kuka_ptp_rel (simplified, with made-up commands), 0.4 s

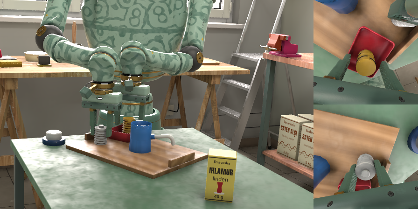R joints 51 11 -56 69 72 -106 -85, 518 -86 47, -1 1 -100, -29 -96 -1, 38. L joints 34 -4 -44 81 57 -125 71, 435 -5 59, 0 -1 -100, -31 -95 1, 66. Torso joints 261. Base. Camera 1987 -14 466, -97 6 -22, 5 100 6

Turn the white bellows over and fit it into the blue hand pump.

R: PTP_REL {A1 0.16, A2 2.37, A3 2.32, A4 6.55, A5 5.14, A6 -4.18, A7 3.93}
R: GRIP(33.4)
L: PTP_REL {A1 -0.30, A2 1.71, A3 2.38, A4 6.56, A5 5.83, A6 -4.60, A7 0.82}
